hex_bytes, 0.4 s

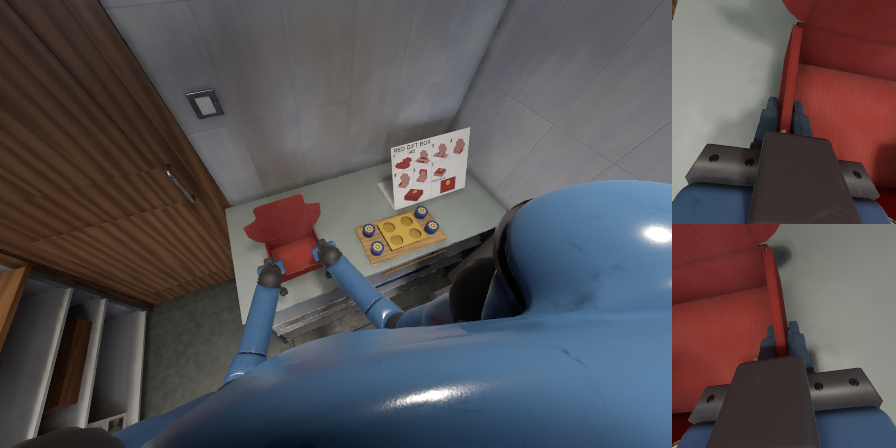R -73 874 452, -26 76 59, 92 0 39, 14. L -266 875 374, -23 77 60, 93 -1 38, 18. Base. Camera 898, 0 84 55, 100 0 0

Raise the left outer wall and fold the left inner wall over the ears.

800800800800800800E568767E477B8177ED803FF38007FF7FD
